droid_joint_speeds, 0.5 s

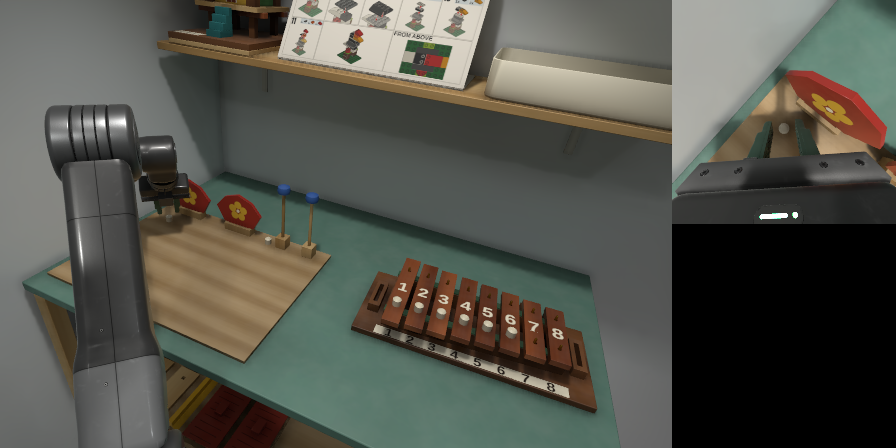R joints -45 51 55 0 45 1, 631 489 48, 34 34 -88, 70 -71 0, 32. Torso joints 264. Base. Camera -81 -255 606, 80 30 -51, 40 -91 9

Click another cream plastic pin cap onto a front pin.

[0.00, 0.02, 0.02, 0.00, -0.04, 0.00, 0.71, 0.000, 0.000, 0.000, 0.000]
